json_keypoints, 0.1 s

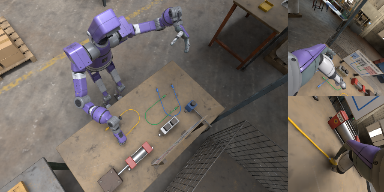R 615 -299 19, 5 -34 -94, 99 14 0, 12, tips 15 27 123, 16 65 124, 6 44 74, -10 40 66. L 466 351 514, 43 -78 -45, -73 -60 33, 96, tips 15 12 123, 21 -106 124, 4 -106 125, -13 -107 122. Base. Camera 834 -360 1404, -26 31 -92, 66 75 6
{"right": {"points": [609.2, -258.7, 132.3, 598.9, -301.3, 19.5, 630.7, -296.9, 19.4], "thumb": [15.5, 27.4, 123.4], "index": [15.7, 65.4, 124.2], "middle": [6.1, 43.6, 73.6], "ring": [-10.0, 40.2, 65.5]}, "left": {"points": [414.2, 444.5, 568.3, 423.6, 316.4, 532.9, 508.5, 385.6, 494.8], "thumb": [15.0, 12.0, 123.1], "index": [21.1, -105.6, 124.2], "middle": [4.0, -106.2, 125.3], "ring": [-12.6, -106.9, 121.5]}, "base": [0.0, 0.0, 0.000]}

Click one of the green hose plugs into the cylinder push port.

{"right": {"points": [609.0, -257.9, 125.4, 601.7, -299.9, 12.4, 627.9, -296.2, 12.5], "thumb": [16.5, 35.4, 121.4], "index": [16.7, 57.4, 122.2], "middle": [6.1, 43.6, 72.6], "ring": [-10.0, 40.2, 64.4]}, "left": {"points": [413.9, 444.3, 568.3, 423.3, 316.1, 532.9, 508.2, 385.3, 494.8]}}
